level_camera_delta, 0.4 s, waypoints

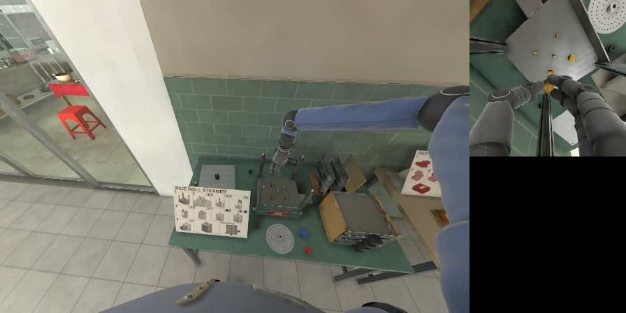R 257 747 604, 0 100 -1, -72 0 -70, 6, tips 0 -18 176, 15 7 177, -15 15 178. Base. Camera 977, 0 72 70, 100 0 0

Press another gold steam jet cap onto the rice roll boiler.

R551566503500500501494t500515494i500493498m500483493 B500500500
